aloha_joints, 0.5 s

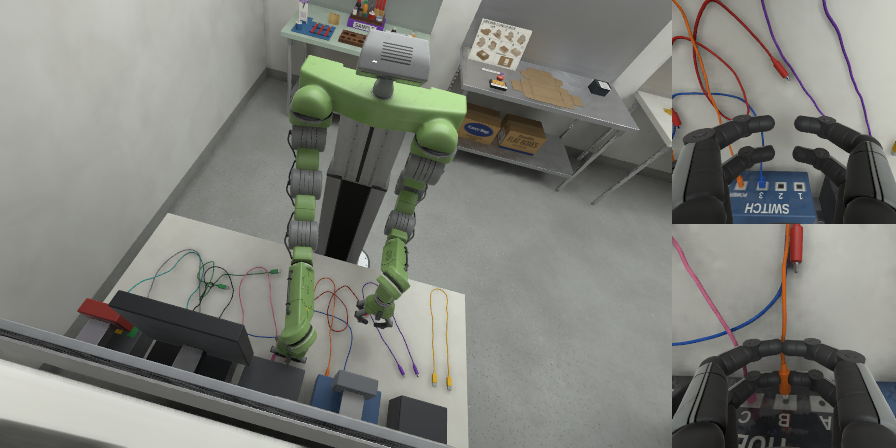R joints -15 56 -2 42 133 120 65, 660 -67 31, -2 -11 -99, 2 99 -11, 0, tips 19 -7 131, 18 5 130, -18 11 129, -18 -10 129. L joints -4 -20 80 56 123 144 37, 504 172 103, 10 -1 -99, 0 100 -1, 19, tips 19 17 131, 18 -17 131, -18 -17 131, -18 18 130. Torso joints 723. Base. Camera 894 -4 1124, -59 -3 -81, -23 96 14
[-0.062, -0.344, 1.401, 0.981, 2.150, 2.508, 0.644, 0.15, 0.019, 0.017, 0.131, 0.018, -0.017, 0.131, -0.018, -0.017, 0.131, -0.018, 0.018, 0.130, -0.262, 0.972, -0.043, 0.729, 2.326, 2.101, 1.130, 0.00, 0.019, -0.007, 0.131, 0.018, 0.005, 0.130, -0.018, 0.011, 0.129, -0.018, -0.010, 0.129, 0.723, 0.000, 0.000, 0.000]

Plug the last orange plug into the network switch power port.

[-0.062, -0.338, 1.398, 0.976, 2.151, 2.507, 0.644, 0.15, 0.019, 0.018, 0.131, 0.018, -0.017, 0.131, -0.018, -0.017, 0.131, -0.018, 0.018, 0.130, -0.255, 1.051, -0.091, 0.646, 2.389, 1.987, 1.195, 0.00, 0.018, 0.016, 0.110, 0.018, -0.028, 0.097, -0.018, -0.021, 0.101, -0.018, 0.021, 0.101, 0.723, 0.000, 0.000, 0.000]
